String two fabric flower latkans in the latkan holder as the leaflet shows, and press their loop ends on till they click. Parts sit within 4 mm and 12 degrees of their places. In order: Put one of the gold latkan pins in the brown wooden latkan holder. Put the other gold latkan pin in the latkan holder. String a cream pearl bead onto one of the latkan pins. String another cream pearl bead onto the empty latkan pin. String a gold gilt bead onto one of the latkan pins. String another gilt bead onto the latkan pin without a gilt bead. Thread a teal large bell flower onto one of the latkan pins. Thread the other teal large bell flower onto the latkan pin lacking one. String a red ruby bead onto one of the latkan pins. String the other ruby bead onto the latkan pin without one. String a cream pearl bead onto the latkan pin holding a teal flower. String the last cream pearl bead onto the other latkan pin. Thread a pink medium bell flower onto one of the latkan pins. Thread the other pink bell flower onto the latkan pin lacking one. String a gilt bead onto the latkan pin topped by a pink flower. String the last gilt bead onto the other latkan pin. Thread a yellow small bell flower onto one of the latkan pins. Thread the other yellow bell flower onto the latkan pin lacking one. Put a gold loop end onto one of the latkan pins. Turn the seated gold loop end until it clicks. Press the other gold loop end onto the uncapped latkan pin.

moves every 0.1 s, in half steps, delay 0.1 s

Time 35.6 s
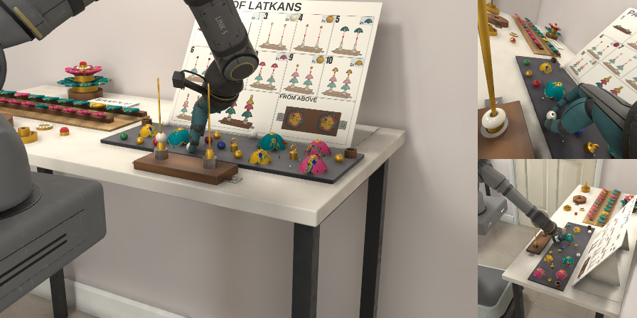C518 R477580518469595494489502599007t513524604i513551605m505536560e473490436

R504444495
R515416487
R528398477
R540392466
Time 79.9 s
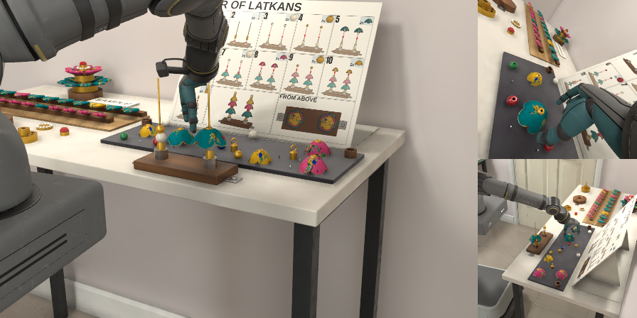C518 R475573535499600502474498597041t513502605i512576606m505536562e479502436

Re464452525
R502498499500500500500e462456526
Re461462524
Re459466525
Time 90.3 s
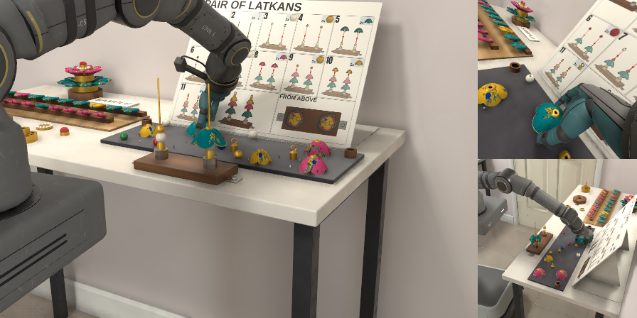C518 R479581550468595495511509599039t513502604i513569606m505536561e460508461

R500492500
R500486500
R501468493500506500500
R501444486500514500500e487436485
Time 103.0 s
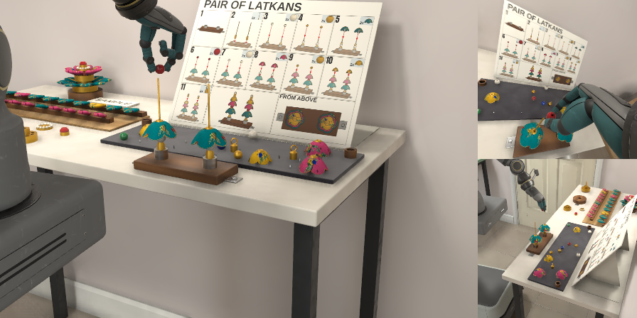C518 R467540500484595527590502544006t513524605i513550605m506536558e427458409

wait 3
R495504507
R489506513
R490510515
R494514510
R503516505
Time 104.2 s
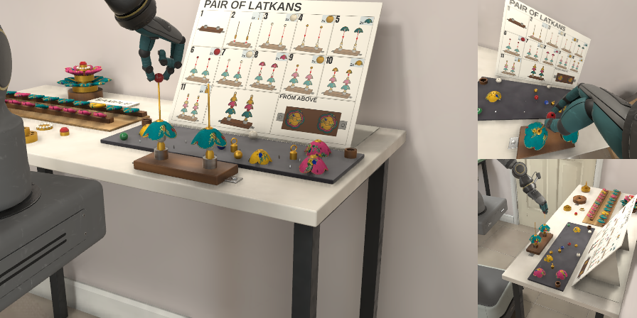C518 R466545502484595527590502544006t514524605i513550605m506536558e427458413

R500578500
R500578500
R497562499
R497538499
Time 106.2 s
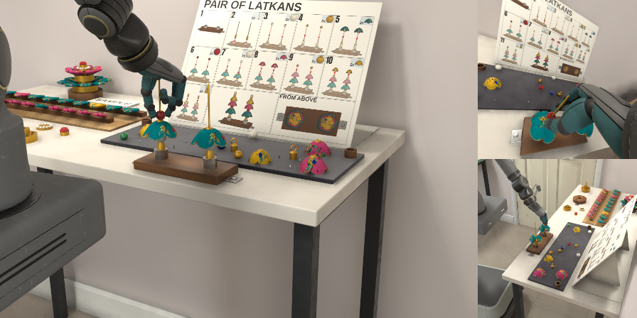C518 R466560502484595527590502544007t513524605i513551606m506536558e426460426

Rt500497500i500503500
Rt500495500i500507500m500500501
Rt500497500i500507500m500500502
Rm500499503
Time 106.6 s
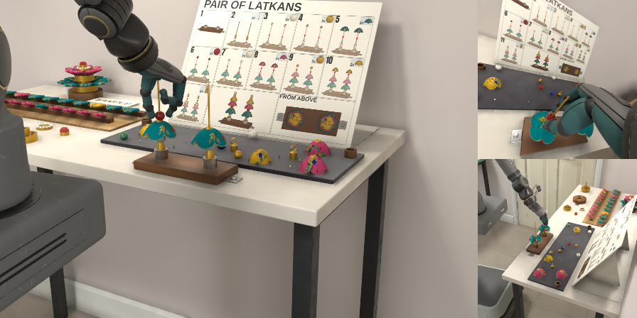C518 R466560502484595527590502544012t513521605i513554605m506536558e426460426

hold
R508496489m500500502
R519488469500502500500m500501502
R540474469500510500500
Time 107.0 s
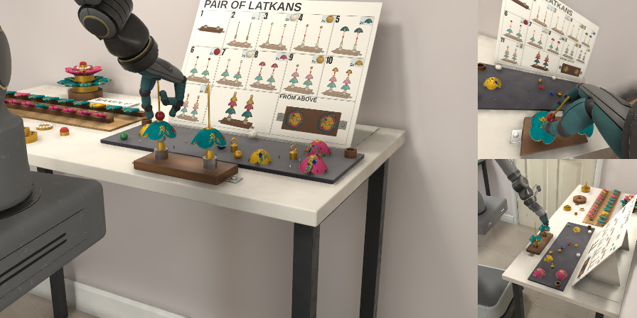C518 R466560502484595527590502544016t513519605i513559606m506536561e426460426

R563460490500522500500
R576460529500532500500
R574478562498538501500
R561506585498542501500
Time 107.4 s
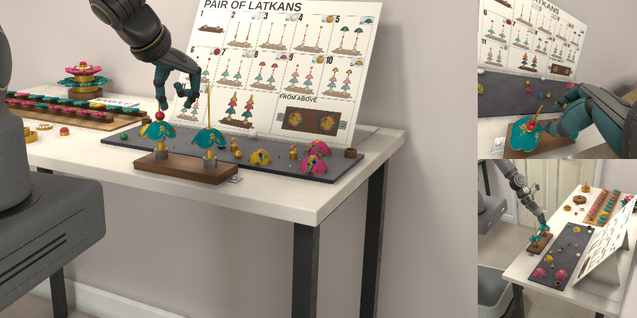C518 R474555499487595529594502535017t513519605i513559606m506537562e427460423

R547532595500544500500e509548614
R533554596500544500500
R522572593502544499500
R514582582502538499500
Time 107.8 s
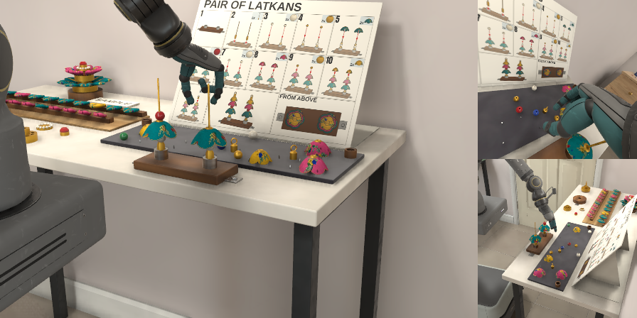C518 R483558514494595530599503512017t513519605i513559606m506537562e429466440

R503578563502526499500
R498562540502516499500
R496540521
R499522510
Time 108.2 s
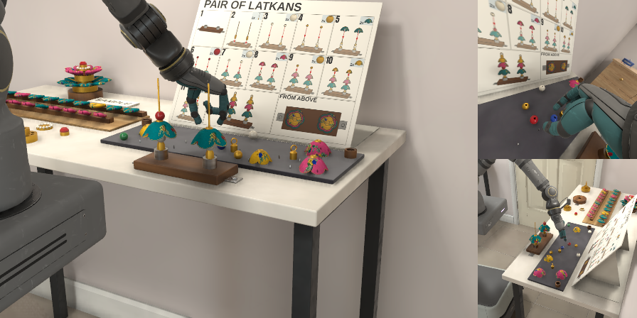C518 R485571525499595531600503495017t513519605i513559606m506537562e429478455

hold
R500504500500500500500
R500500500
hold
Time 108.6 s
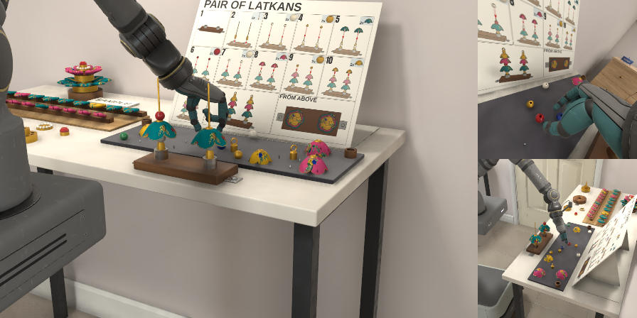C518 R484574526500595531600503493017t513519605i513559606m506537562e428480458

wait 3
R501514513
R502526524
R502536529
R503534521
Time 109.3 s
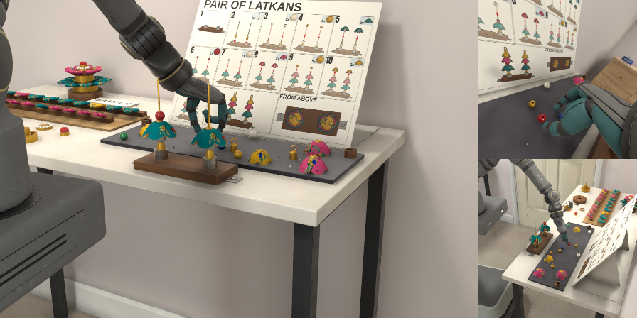C518 R484575528500595531600503493017t513519605i513559606m506537562e428482459

R502524512
hold
hold
hold
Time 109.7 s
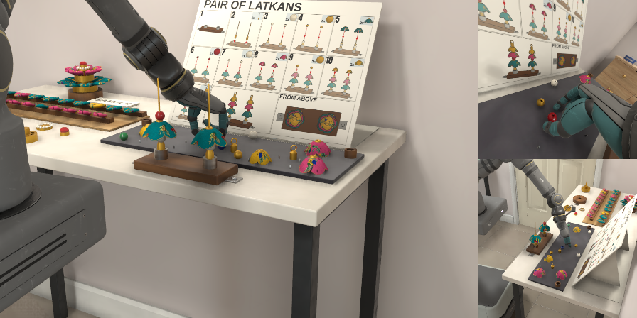C518 R484580531500595531600503493017t513519605i513559606m506537562e429486462

hold
Rt500506500i500495500
hold
Rt500506500i500494500
Rt500505500i500494500
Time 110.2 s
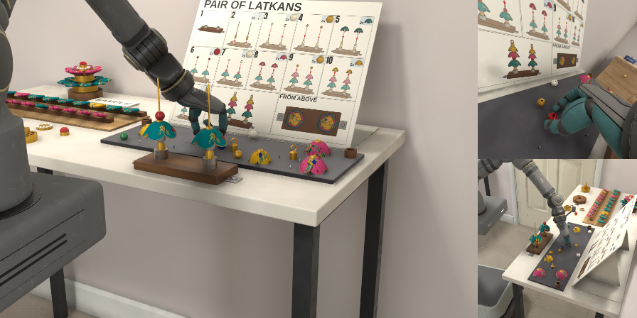C518 R484580531500595531600503493010t513523605i513555606m506537562e429486462

Rt500505500i500494500
Rt499505500i500494500
Rt500503499i501496499
Rt500504498i501495498m500500498
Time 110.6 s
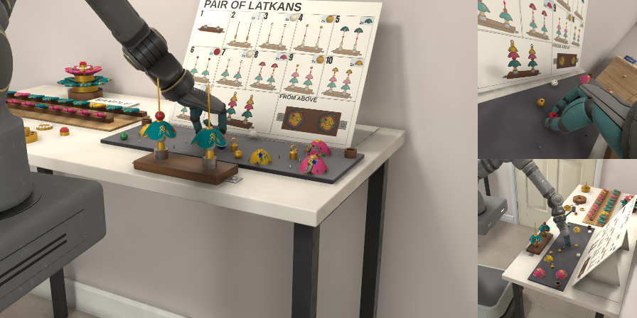C518 R484580531500595531600502493005t513526605i513552606m506537562e429486462

Rm500500497
R502498499
R502484495i500497499m500500497
R502460487
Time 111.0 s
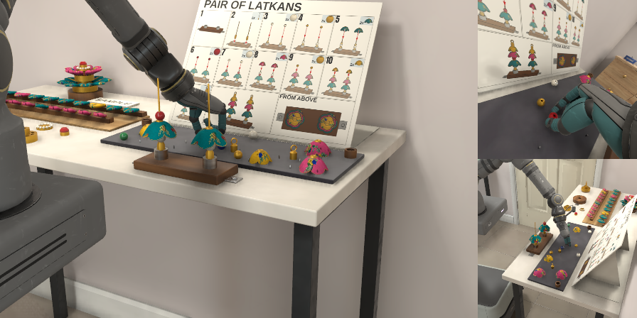C518 R485580531500595531600503493005t513526604i513551605m506537559e429486462

R503432473
R503410457500498500500
R506398441500496500500
R506394433500494500500
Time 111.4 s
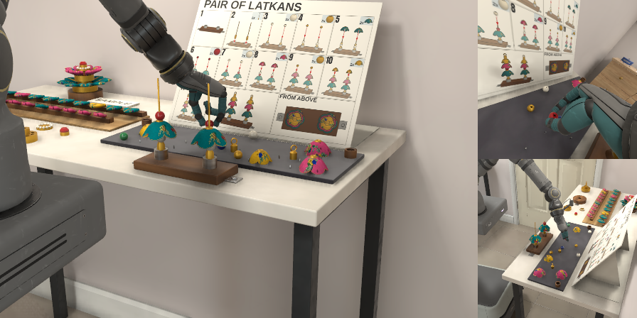C518 R485569526500595531600502494005t513526604i513551605m506537558e429480457

R506396425500494500500
R507400418498494501500
R507406411498494501500
R509410406498494501500
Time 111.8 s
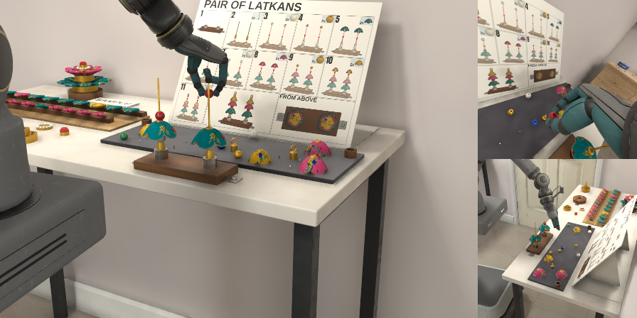C518 R486552514499595531600502497005t513526604i513551605m506537558e428467442

R509422401500494500500
R509434394500494500500
R508460399
R507488414498496501500
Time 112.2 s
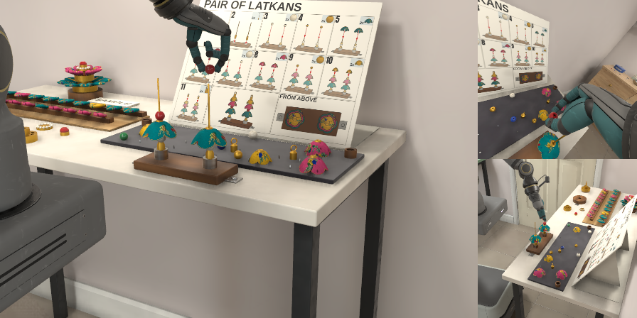C518 R487539498498595532600502501005t513526604i513551605m506537558e428460422

R502510439
R503514464
R502510483
hold
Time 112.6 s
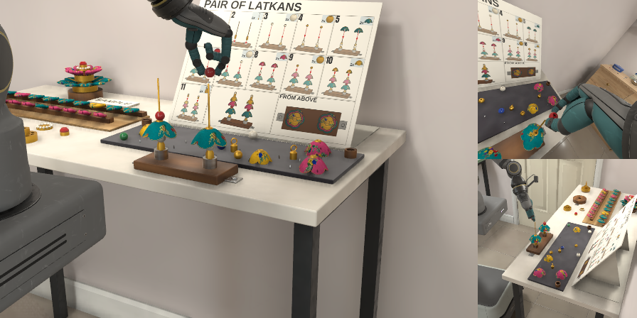C518 R488540487497595531600502502005t513526604i513551605m506537558e427458411

hold
hold
R500500500
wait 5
R496502514
R492506523
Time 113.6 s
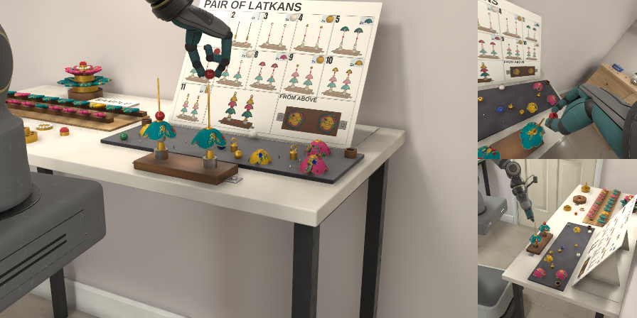C518 R487540487497595531600502502005t513526604i513551605m506537558e427458410

R493510525
R499514514
R505516504t502504499
R506520499
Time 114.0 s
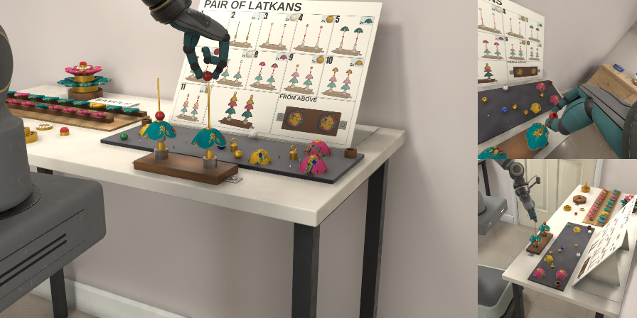C518 R486542490497595531600502502005t513526604i513551605m506537558e428458413

R504530500
R500544500
R498564501
R500578500
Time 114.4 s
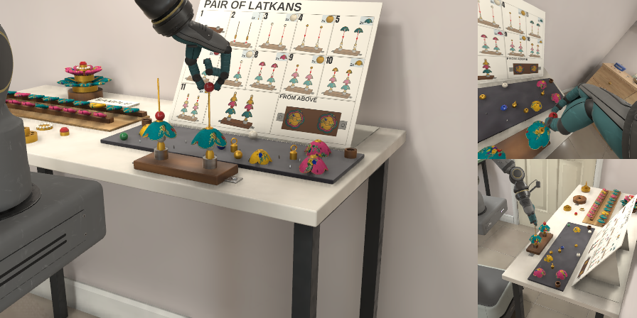C518 R487547490497595531600502502005t514526604i513551605m506537558e428459416

R500576500
R500562500t499504499
R500538500
hold
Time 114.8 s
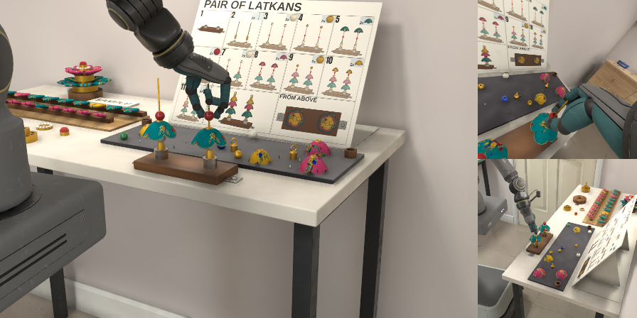C518 R487559490497595531600502502005t514526604i513551605m506537558e429460425

hold
hold
hold
Rt500502500i500498500
R501502502t501500500i500499500
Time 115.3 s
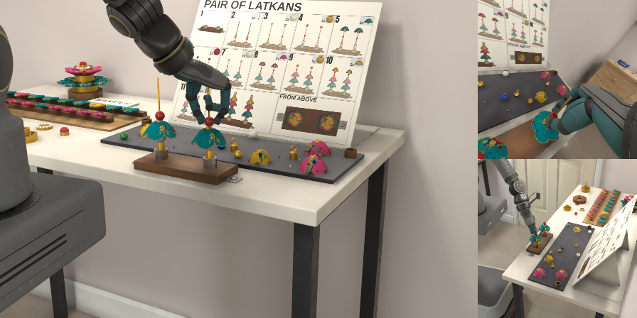C518 R487560490497595531600503502005t513526604i513551606m506537558e429461427

Rt500499500i500501500
Rt500498500i500502500
Rt500498500i500503500
Rt500497500i500503500
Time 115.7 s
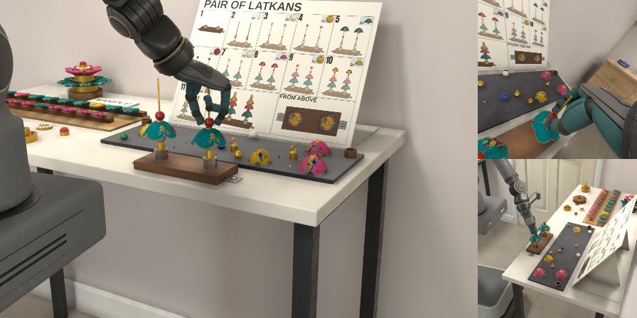C518 R487560490497595531600503502008t513525604i513553606m506537558e429461427

Rt500495500i500507500m500500502
hold
Ri500504500
Rm500500502
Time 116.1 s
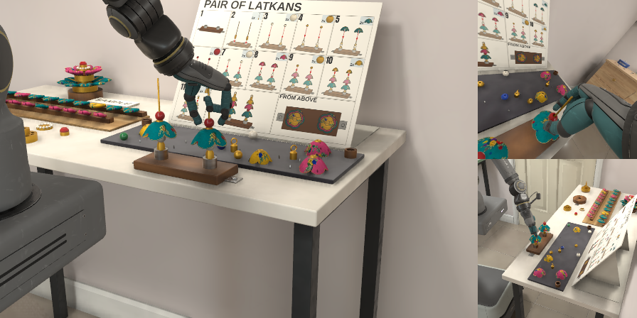C518 R487560490497595531600502502015t513520604i513559606m506537559e429461427

R500482496m500500503
R499454489
R503424498
R511402524500498500500
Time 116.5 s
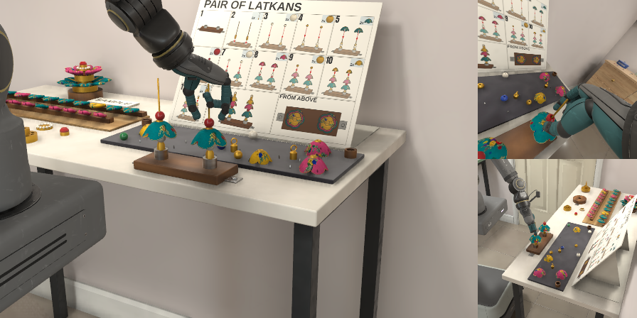C518 R487557489497595531600502502016t513519604i513560606m506537562e429460425

R524416562500496500500
R534450598500494500500
R543498618500494500500
R547536625500494500500
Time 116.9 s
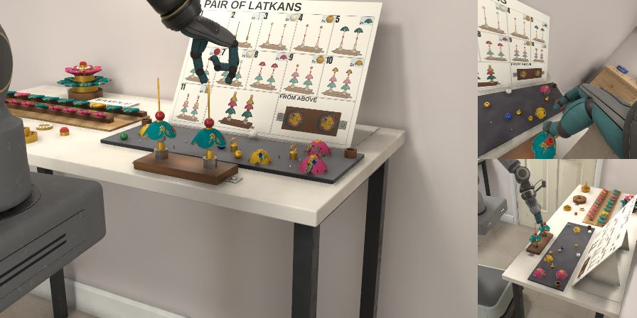C518 R490544499497595531600502504016t513519604i513560606m506537562e429460422

R549562619500494500500
R548582610500492500500
R548594602
R547602595502494499500
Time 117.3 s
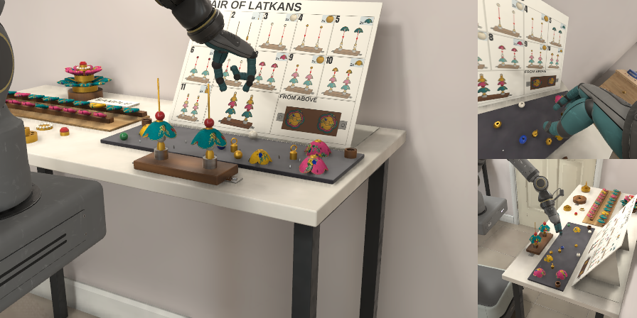C518 R498554518495595530600503508016t513519604i513560606m506537562e434468442

R543598581
R540588563502496499500
R532566541
R521544525
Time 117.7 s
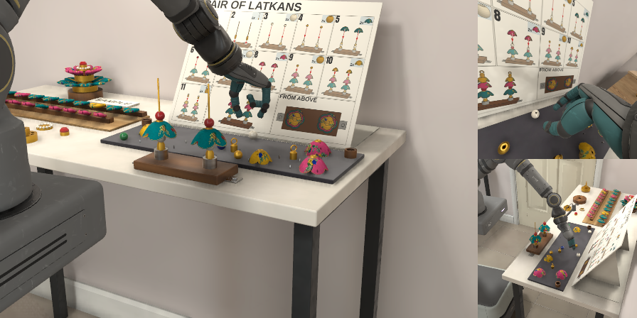C518 R505569531494595530599503510016t513519604i513560606m506537562e442482456

R513522511
hold
hold
hold
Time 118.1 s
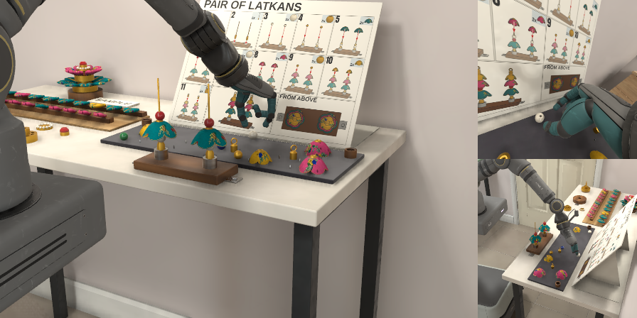C518 R507573534494595530599502511016t513519604i513560606m506537562e444488460

hold
hold
R500500500
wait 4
R499500498
hold
hold
hold
R498512513
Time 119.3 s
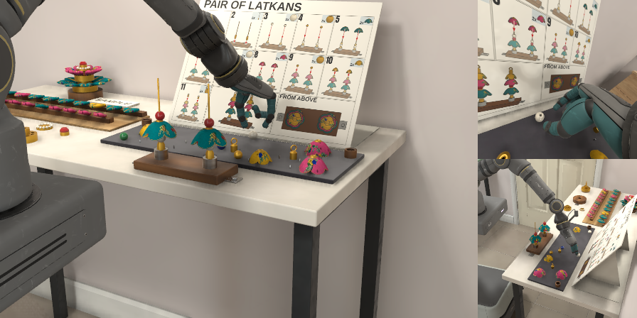C518 R506574533495595530599502511016t513519604i513560606m506537562e444488460

R496524525
R495534528
R497532523
R500522512
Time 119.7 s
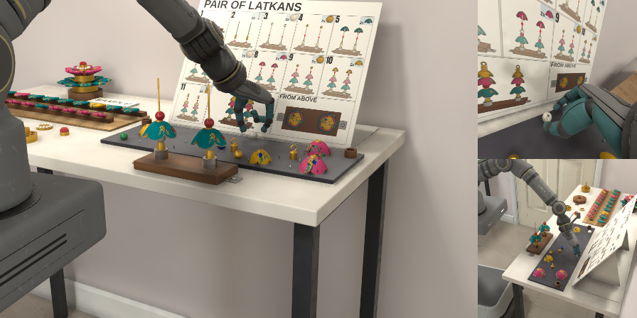C518 R506577537494595530599502511016t513519604i513560606m506537562e444491462

hold
hold
hold
Rt500503500i500495499
Rt500505500i500493500
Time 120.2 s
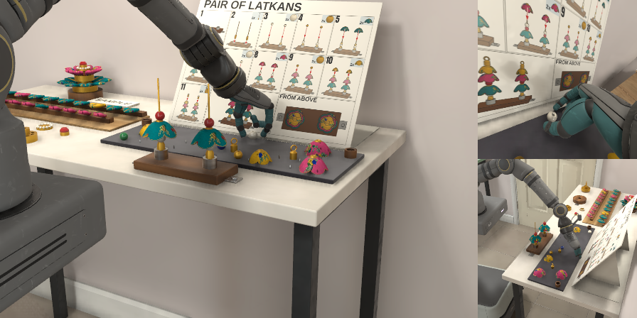C518 R506580538495595530599502511016t513519604i513560606m506537562e444494463

hold
Rt500505500i500495500
Ri500493500
Rt500504500i501493500
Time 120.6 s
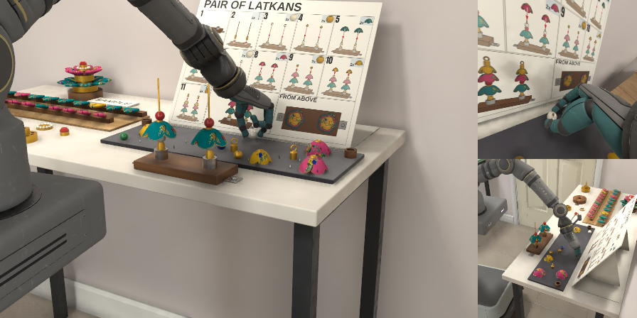C518 R506579538495595530599502511008t513524605i513553606m506537562e444494463

Rt500502499i501496499
Rt500504499i501496498m500500498
Rm500500497
hold
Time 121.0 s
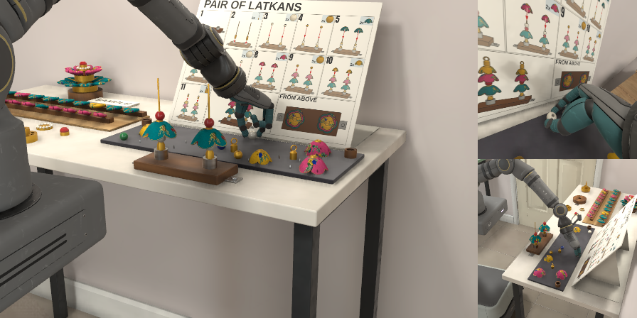C518 R506579538495595530599502511007t513524605i513551606m506537562e444494463

R499494498i500497499m500500497
R493472492
R485444481
R469416462500498500500
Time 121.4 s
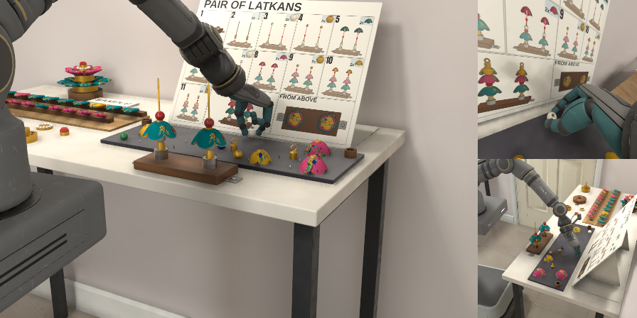C518 R505578537495595530599502511007t513524605i513551605m506537558e444493463

R455404445500496500500
R443400431e459398422
R436404423500494500500
R432410419500494500500
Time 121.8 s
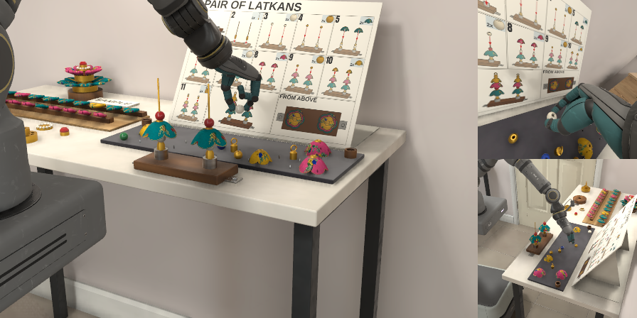C518 R498562529494595531599502512007t513524605i513551606m506537558e438479455

R425416416498492501500
R420422414498494501500
R417426414498494501500
R411434415499494503500
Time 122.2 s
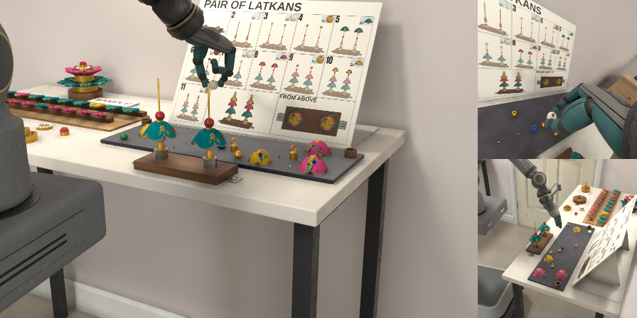C518 R486549515494595531599502516007t513524605i513551605m506537558e431465438

R410446418499494503500
R415464431
R427482447
R447494468
